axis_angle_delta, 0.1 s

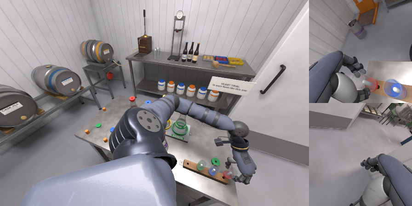R 499 -240 341, 0 0 -100, 100 0 0, 96, tips 15 -12 123, 21 106 124, 4 106 125, -13 107 122, -28 104 102. L 468 132 125, 0 0 -100, 0 100 0, 30, tips 15 -24 124, 24 -68 126, 7 -70 125, -10 -40 59, -21 -40 54. Head 75 41. Camera 73 81 693, 20 73 -66, 96 -27 0

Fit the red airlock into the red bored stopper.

right position: 0.0 0.0 0.0
left position: -0.2 0.5 4.6; gripper: 1.5; thumb: 0.1 -1.1 -0.2; index: -0.1 0.7 -0.1; middle: 0.0 0.5 -0.2; ring: 0.0 -0.1 -0.2; little: 0.0 -0.1 -0.2
head: -0.1 0.0
